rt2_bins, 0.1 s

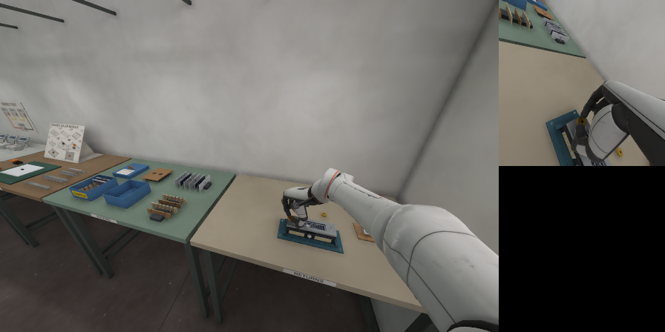R 573 77 65, 4 1 -100, 88 46 4, 8, tips 25 46 154, 25 86 156, 9 64 89, -14 60 80, -31 59 72. Base. Camera 31 171 576, 88 14 -45, 15 -99 0

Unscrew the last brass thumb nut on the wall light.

0 129 128 128 130 128 150 255 128 128 128 128 128 128 128 128 128 128 128 128 128 128 128 128 128 128
